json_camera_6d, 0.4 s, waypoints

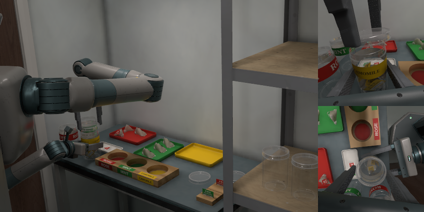R -307 81 2027, 6 95 31, -82 22 -53, 88. L -300 171 2073, 46 -4 89, 88 10 -46, 79. Base. Camera 871, -6 -95 -32
{"right": {"position": [-0.307, 0.081, 2.027], "rotation": [0.573, 0.221, -0.789, -0.818, 0.221, -0.532], "gripper": 0.088}, "left": {"position": [-0.300, 0.171, 2.073], "rotation": [0.071, -0.994, -0.082, 0.883, 0.101, -0.458], "gripper": 0.079}, "base": [0.000, 0.000, 0.000]}

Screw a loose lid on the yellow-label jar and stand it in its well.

{"right": {"position": [-0.312, 0.086, 2.034], "rotation": [0.581, 0.224, -0.782, -0.812, 0.223, -0.540], "gripper": 0.065}, "left": {"position": [-0.300, 0.171, 2.072], "rotation": [0.072, -0.994, -0.083, 0.883, 0.102, -0.458], "gripper": 0.065}, "base": [0.000, 0.000, 0.000]}
